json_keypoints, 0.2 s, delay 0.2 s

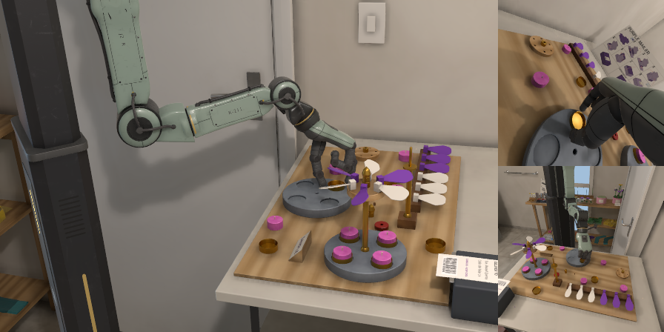R 519 -144 903, -6 -13 -99, 95 -32 -2, 29, tips 19 24 148, 19 90 150, 8 54 76, -14 51 67. Base. Camera -270 -1365 1622, 38 83 -42, 90 -44 -6
{"arm": {"points": [526.7, -129.0, 1022.2, 496.0, -136.4, 903.9, 542.2, -152.1, 902.9], "thumb": [18.9, 24.2, 148.3], "index": [19.4, 89.9, 149.8], "middle": [8.1, 54.1, 76.2], "ring": [-13.5, 51.1, 67.5]}, "base": [0.0, 0.0, 0.000]}

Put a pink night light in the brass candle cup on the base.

{"arm": {"points": [533.3, -120.6, 1038.7, 501.3, -126.4, 920.1, 552.9, -141.4, 919.1], "thumb": [18.9, 19.9, 148.2], "index": [19.4, 92.0, 149.8], "middle": [8.1, 53.3, 87.5], "ring": [-13.5, 48.7, 78.5]}}
